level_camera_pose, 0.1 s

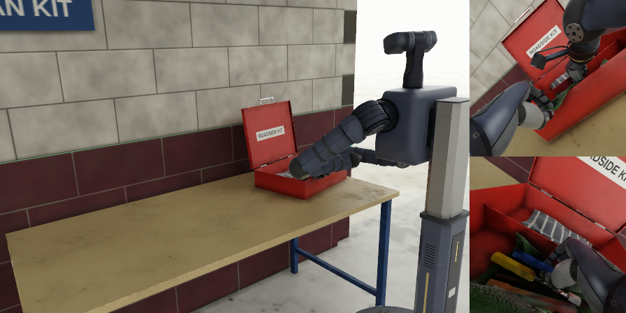R 378 666 1944, -22 97 -6, -72 -12 69, 4, tips 15 34 124, 15 61 125, 7 45 63, -10 42 56, -22 42 51. L 395 591 1786, -31 88 37, 57 48 -67, 0, tips 16 -45 122, 20 -58 125, 4 -56 124, -13 -53 122, -28 -54 109. Base. Camera 697, -1 25 97, 100 4 0
R594666736478597494428488569004t500500500i500500500m500500500r500500500l500500500 L599648697469588537557548433000t500500500i500500500m500500500r500500500l500500500 B500500500

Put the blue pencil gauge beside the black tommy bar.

R594664736478597494428488569000t502523491i504477491r500501500 Lt501491496i500509497m500502499r500499500
